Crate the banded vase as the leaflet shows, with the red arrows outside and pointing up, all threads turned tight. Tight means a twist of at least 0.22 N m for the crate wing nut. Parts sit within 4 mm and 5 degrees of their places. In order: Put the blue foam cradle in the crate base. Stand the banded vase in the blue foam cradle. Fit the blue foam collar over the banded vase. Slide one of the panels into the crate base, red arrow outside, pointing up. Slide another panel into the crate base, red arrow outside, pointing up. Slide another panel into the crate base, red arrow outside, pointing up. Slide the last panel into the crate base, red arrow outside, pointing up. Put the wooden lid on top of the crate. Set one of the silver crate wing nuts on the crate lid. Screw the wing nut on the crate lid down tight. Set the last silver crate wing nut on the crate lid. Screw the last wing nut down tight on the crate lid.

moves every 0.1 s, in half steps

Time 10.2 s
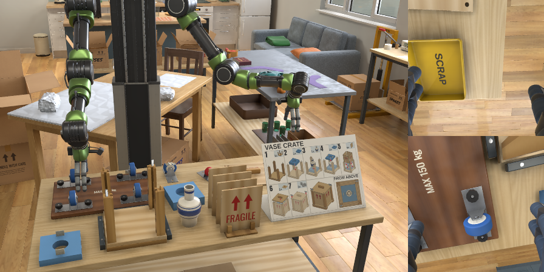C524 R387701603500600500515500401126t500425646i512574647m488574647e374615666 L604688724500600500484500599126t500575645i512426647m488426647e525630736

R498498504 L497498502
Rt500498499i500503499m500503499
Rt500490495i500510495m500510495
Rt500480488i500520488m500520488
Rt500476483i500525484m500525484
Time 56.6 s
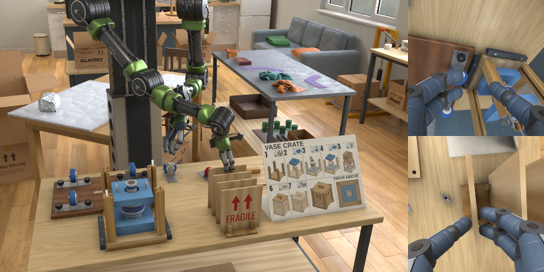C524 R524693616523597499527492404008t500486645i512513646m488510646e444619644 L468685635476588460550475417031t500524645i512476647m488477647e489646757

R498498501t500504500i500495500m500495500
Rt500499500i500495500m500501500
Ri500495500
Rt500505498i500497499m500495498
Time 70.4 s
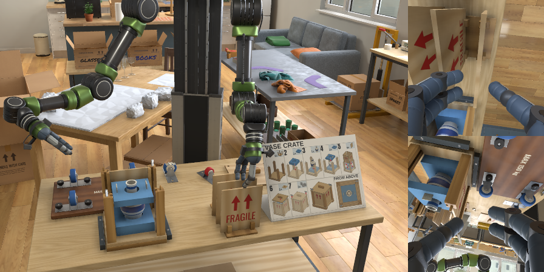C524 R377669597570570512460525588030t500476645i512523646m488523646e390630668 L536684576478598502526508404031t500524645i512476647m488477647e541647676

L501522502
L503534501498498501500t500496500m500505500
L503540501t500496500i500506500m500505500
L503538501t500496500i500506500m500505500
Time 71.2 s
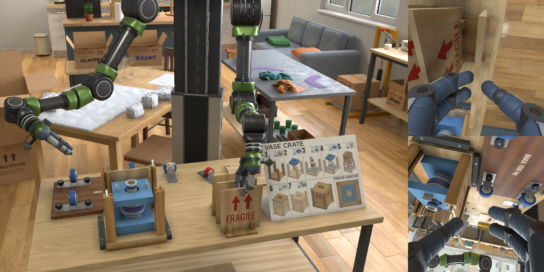C524 R377669597570570512460525588030t500476645i512523646m488523646e390630668 L536693575478597501527507404009t500515646i512490647m488488647e541648678

Lt500494500i500506500m500505500
Lt500494500i500505500m500506500
Lt500499500i500501500m500506500
Lt500495497i500506497m500503498
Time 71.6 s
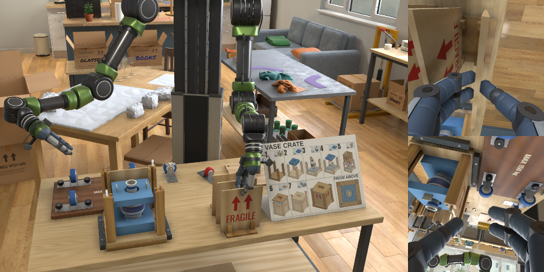C524 R377669597570570512460525588030t500476645i512523646m488523646e390630668 L536693576478597501527507404003t500512647i512492648m488492648e541648678

Lt500485492i500513493m500510494
Lt500476486i500519490m500516491
Lt500474485i500521489m500519490
Lm500518491
hold
L504496502
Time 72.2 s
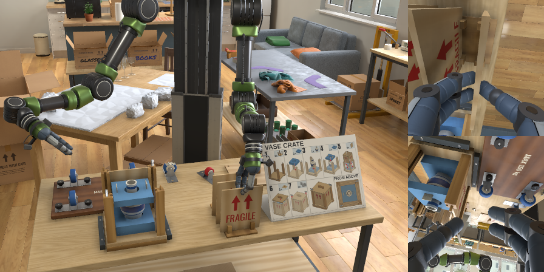C524 R377669597570570512460525588030t500476645i512523646m488523646e390630668 L536694576478597501527507404000t500510645i512493647m488493646e541648678

L505496501t500476487
hold
hold
hold
L502482503
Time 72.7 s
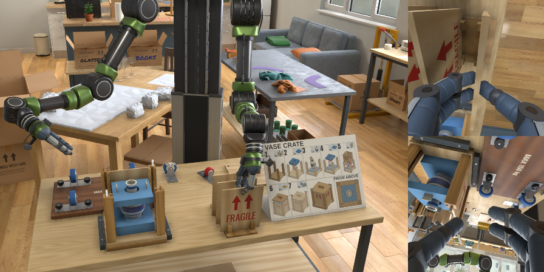C524 R377669597570570512460525588030t500476645i512523646m488523646e390630668 L537693576478597501527507404000t500510645i512493647m488493646e541648678

L498464501
L484438489
L463422473
L431418450
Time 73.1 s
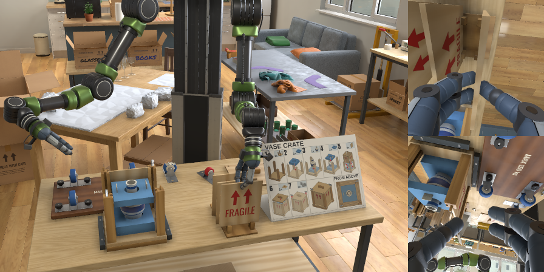C524 R377669597570570512460525588030t500476645i512523646m488523646e390630668 L534686574478597501527507404000t500510645i512493647m488493646e541647675

L405426433
L386434421499502503500
L378438414
L375440413
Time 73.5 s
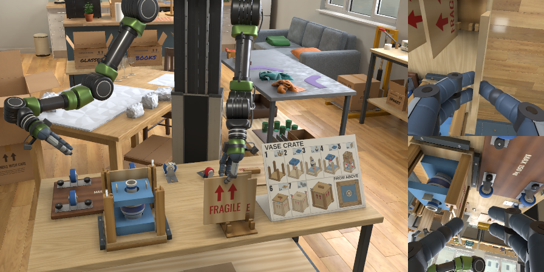C524 R377669596570570512460525588030t500476645i512523646m488523646e390630668 L518675562477597501526507404000t500510645i512493647m488493646e536642661

L374440416499500503500
L372438420498500504500
L370436425499500505500
L367432436
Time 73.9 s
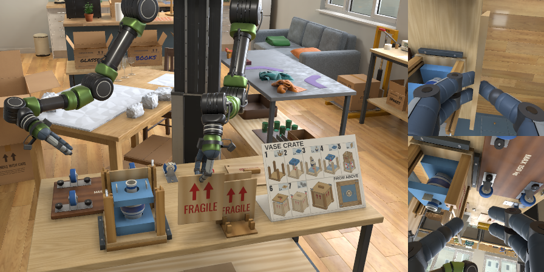C524 R377669597570570512460525588030t500476645i512523646m488523646e391630668 L497665548476597501526508404000t500510645i512493647m488493646e527633645

L367428451
L364422473498500504500
L364416494
L364412513498500504500
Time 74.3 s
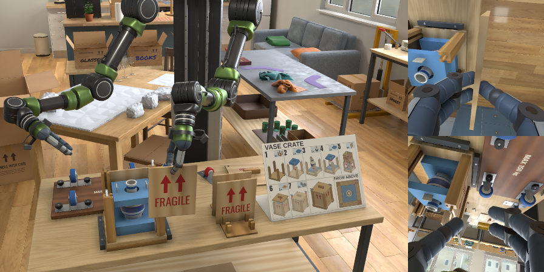C524 R377669596570570512460525588030t500476645i512523646m488523646e391630668 L475654541474597501525508404000t500510645i512493647m488493646e516622636

L367412527
L372418543499500503500
L384430555499500503500
L413458565
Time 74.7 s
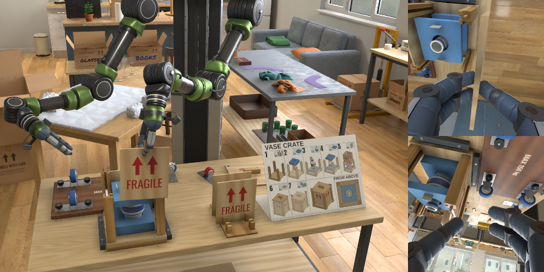C524 R377669597570570512460525588030t500476645i512523646m488523646e391630668 L454641546473596500525507404000t500510645i512493647m488493646e505615634

L445482565
L476498549
L494502529
hold
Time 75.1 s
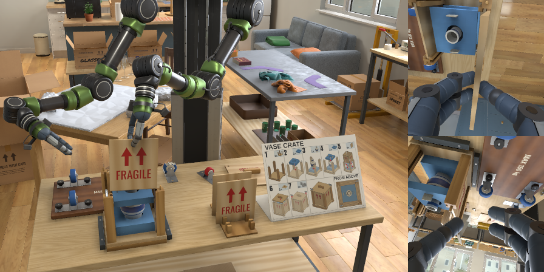C524 R377669597570570512460525588030t500476645i512523646m488523646e391630668 L446639554473596500525507404000t500510645i512493647m488493646e501617638

hold
hold
hold
L501500502503498501500
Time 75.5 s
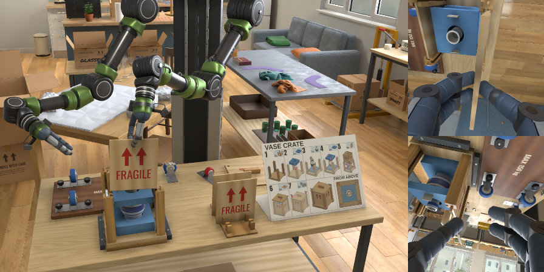C524 R377669596570570512460525588030t500476645i512523646m488523646e391630668 L446639554473596500525507404000t500510645i512493647m488493646e501618638

L501504502t500477487i500522488m500519490
L503508501505498501500
L503512501
L503512501503498501500
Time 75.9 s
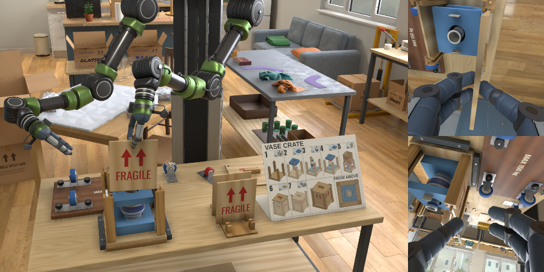C524 R377669597570570512460525588030t500476645i512523646m488523646e391630668 L446640554472596502526509404000t500510645i512493647m488493646e501617638

L504512502
L505512504
L505512504502500499500
L505512504501500497500
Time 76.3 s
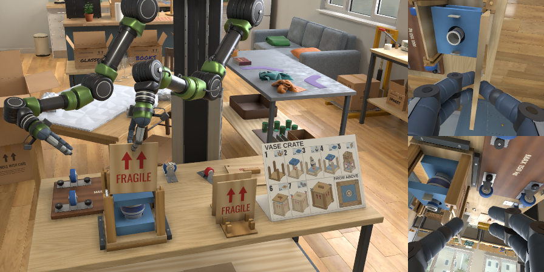C524 R377669597570570512460525588030t500476645i512523646m488523646e391630668 L446643554472596503527510404000t500510645i512493647m488493646e502617638

L504512502
L501512502501500497500
L499510503501500497500
hold
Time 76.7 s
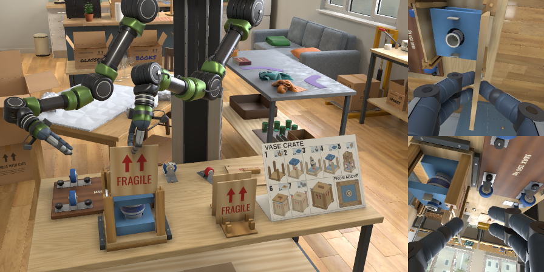C524 R377669597570570512460525588030t500476645i512523646m488523646e391630668 L446645554474596503527511404000t500510645i512493647m488493646e501617638

L501500502
hold
hold
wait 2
L497516502501500497500
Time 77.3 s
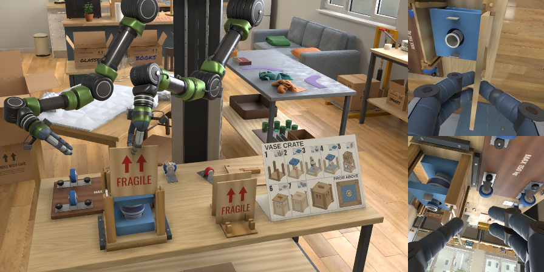C524 R377669597570570512460525588030t500476645i512523646m488523646e391630668 L446646554474597503527510404000t500510645i512493647m488493646e501617638

L491538501503500494500
L491570501
L496594500500500496500
L499614503499500498500
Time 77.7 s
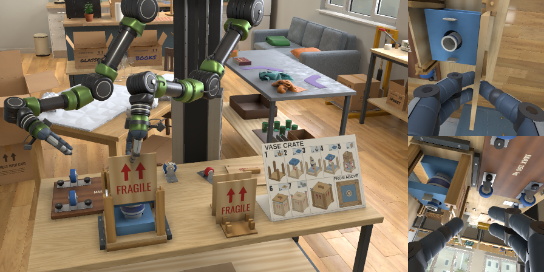C524 R377669597570570512460525588030t500476645i512523646m488523646e391630668 L444655554477597505527511404000t500510644i512493647m488493646e500617638

L502624503
L502628503
L504622502
L504602502
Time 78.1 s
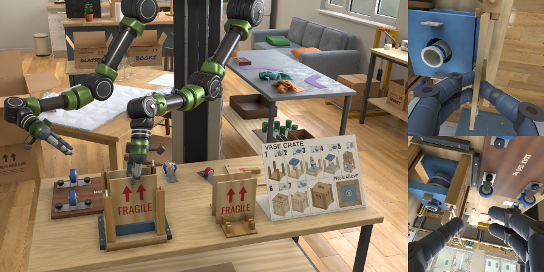C524 R377669597570570512460525588030t500476645i512523646m488523646e391630668 L444673554478597505527511404000t500510644i512493647m488493646e501619640

L502576503
L502552503
L502536503
hold
